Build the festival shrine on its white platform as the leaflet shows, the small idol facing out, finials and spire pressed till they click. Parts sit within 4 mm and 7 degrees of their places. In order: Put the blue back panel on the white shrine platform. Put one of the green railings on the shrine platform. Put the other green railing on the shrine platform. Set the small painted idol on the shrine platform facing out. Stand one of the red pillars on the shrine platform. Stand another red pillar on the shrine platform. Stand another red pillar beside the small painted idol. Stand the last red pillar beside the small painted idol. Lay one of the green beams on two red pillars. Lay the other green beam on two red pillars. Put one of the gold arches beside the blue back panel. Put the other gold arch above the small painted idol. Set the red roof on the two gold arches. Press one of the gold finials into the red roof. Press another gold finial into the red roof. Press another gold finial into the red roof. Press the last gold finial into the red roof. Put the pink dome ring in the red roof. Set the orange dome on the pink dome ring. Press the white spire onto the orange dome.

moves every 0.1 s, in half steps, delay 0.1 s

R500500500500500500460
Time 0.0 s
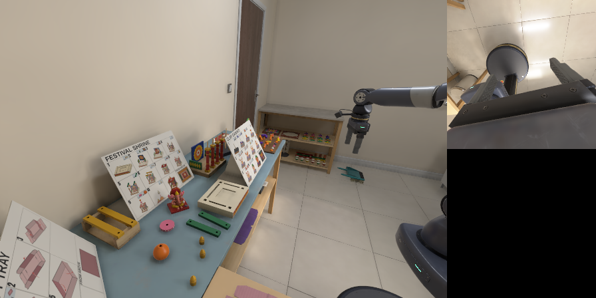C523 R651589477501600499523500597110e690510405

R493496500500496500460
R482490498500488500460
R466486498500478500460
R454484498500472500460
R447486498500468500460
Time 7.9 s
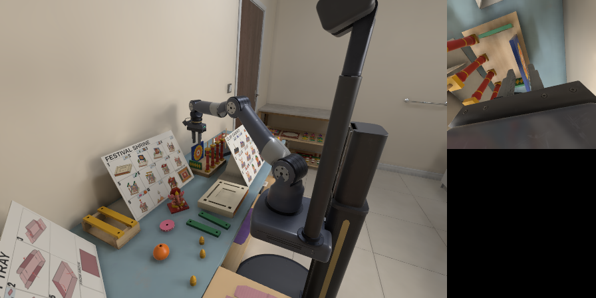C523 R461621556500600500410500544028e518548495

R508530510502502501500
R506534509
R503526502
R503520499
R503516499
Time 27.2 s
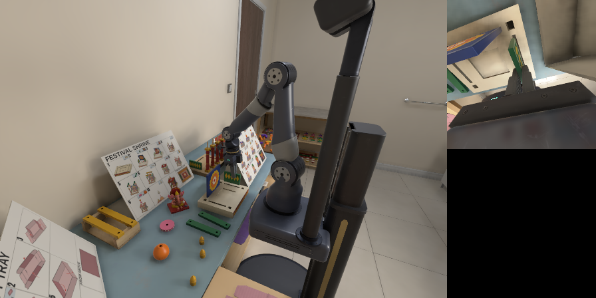C523 R518636482511599495540500591007e552510454

hold
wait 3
R499500502
R499502502
hold
hold
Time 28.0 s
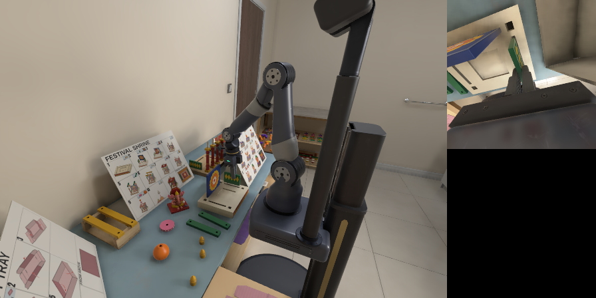C523 R517637483511599495540500591007e551510455

hold
R500506500
R500512500499500497500
R500516500
R500516500500500500500
R502516501
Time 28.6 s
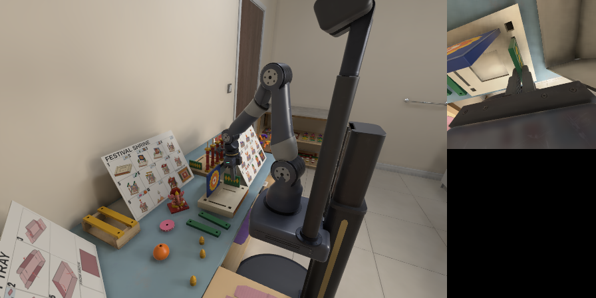C523 R517639483512599495540500591007e548511456

R502516501
R502510501
hold
hold
R501500498500500500515
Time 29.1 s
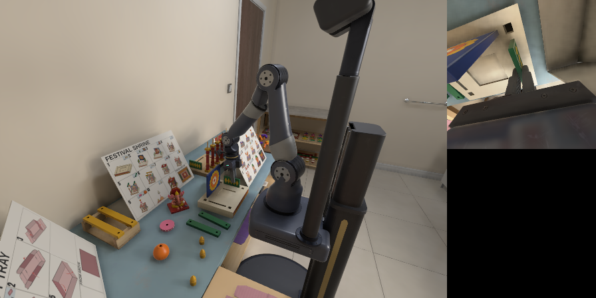C523 R517643483512599495540500591007e546512458

hold
hold
hold
R502496501
R502476501
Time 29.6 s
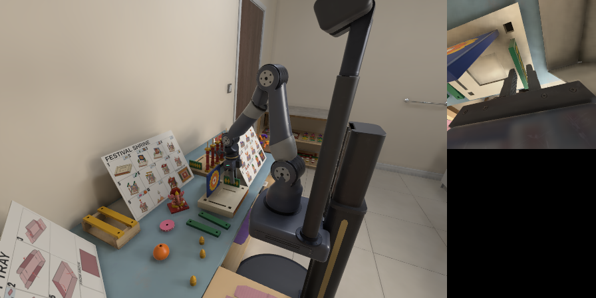C523 R517643482512599495540500591022e546512458

R500454500
R500430500
R500412500
R497406501
R489406503500500500504
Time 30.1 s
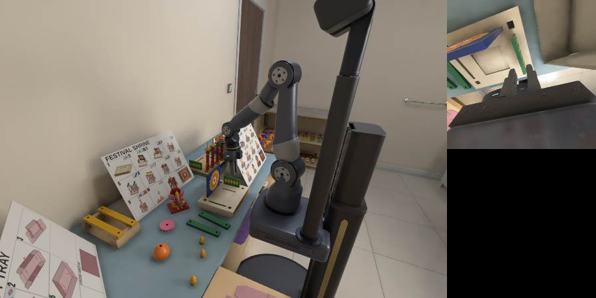C523 R517628483511599495541500591022e557509450

R460426511
R432450519
R413474526498502499500
R407490529
R406500534500502500500
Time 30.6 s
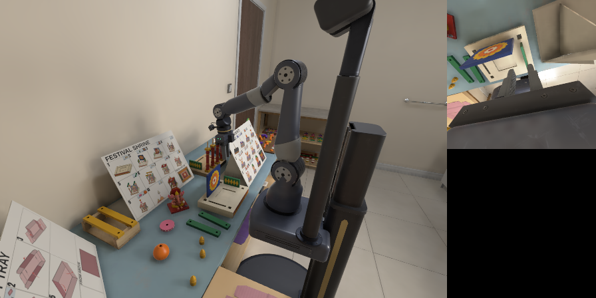C523 R506611486511599495541500591026e557509449

R410502538
R416508552
R426514562501502503500
R439518572
R446522579
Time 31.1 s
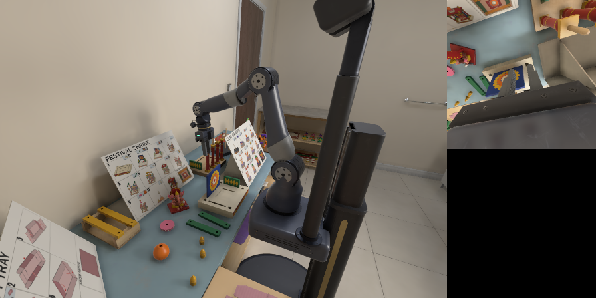C523 R480612499512599495542500591026e537516461

R456526583
R462528587502502501500
R467530588
R470536583
R477556559
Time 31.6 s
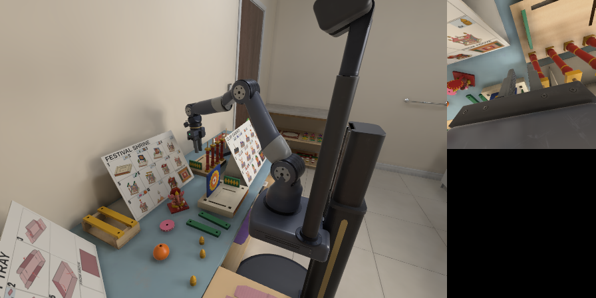C523 R468619520511599495544500590026e522529477

R487576532
R497572512
R501552503
R503526499
R503508499500502500500
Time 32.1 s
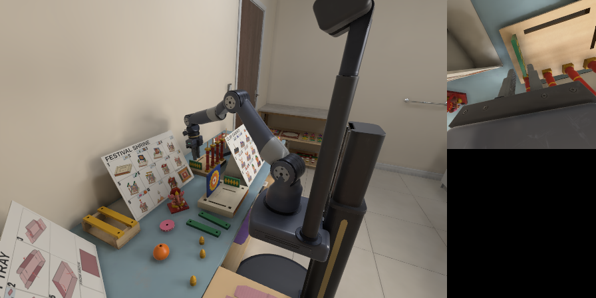C523 R464637531511599495544500590026e515540485

hold
hold
R501498498
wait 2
R502496497
hold
R503498499
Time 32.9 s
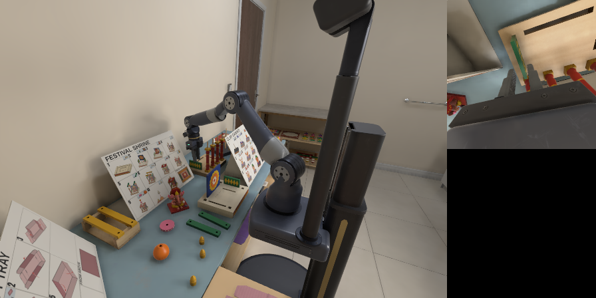C523 R464638531511599495544500590026e515540485

hold
hold
R502512501
R503526502502498501500
R503528502
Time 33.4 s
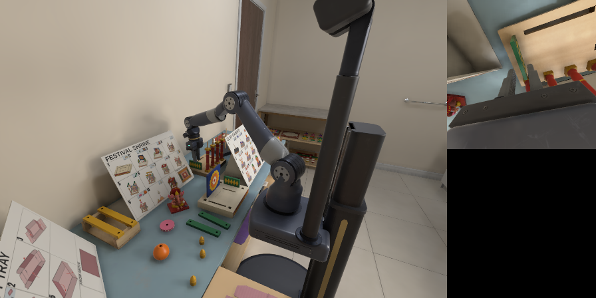C523 R464640531511599495544500590026e515541486

R503524499
R503518499
R503514499
R500508500
hold
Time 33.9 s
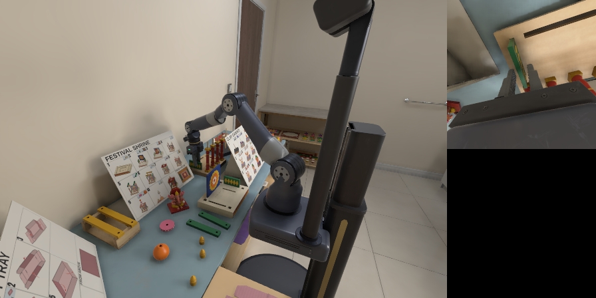C523 R464645531511599495544499590026e513543487

hold
R503498499499500502474
hold
R503498499500500500500
hold
